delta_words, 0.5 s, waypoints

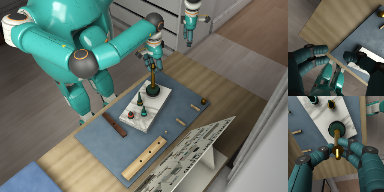R 25 775 786, 1 100 0, -58 0 81, 3, tips 0 -11 145, 12 11 145, -12 8 144. L 188 757 948, 0 100 0, -5 0 -100, 26, tips 0 22 129, 12 -21 130, -12 -21 131. Base. Camera 980, -2 77 64, 100 2 0

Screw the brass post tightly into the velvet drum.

R left 4 up 1 cw 63 close 3t500518490i500486494m500490496 L left 1 close 1t500500500i500500501m500500500 B500500500
